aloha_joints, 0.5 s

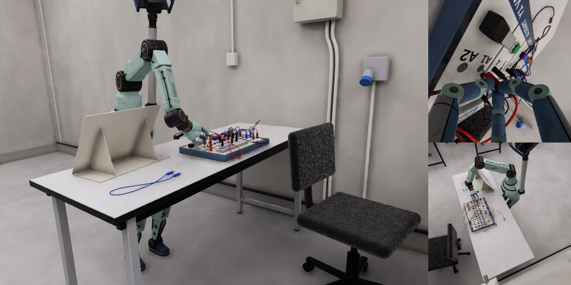R joints 15 54 93 58 71 -158, 461 70 836, -10 84 -54, -10 53 84, 5, tips 0 -17 146, 7 2 143, -7 2 142. Torso joints 278. Base. Camera 1478 -1069 1174, -62 75 -23, 77 63 -3
[0.260, 0.948, 1.621, 1.012, 1.236, -2.753, 0.04, 0.000, -0.017, 0.146, 0.007, 0.002, 0.143, -0.007, 0.002, 0.142, 0.278, 0.000, 0.000, 0.000]

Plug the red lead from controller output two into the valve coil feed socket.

[0.260, 0.959, 1.614, 1.014, 1.232, -2.757, 0.00, 0.000, -0.018, 0.146, 0.000, 0.002, 0.139, 0.002, 0.001, 0.138, 0.278, 0.000, 0.000, 0.000]
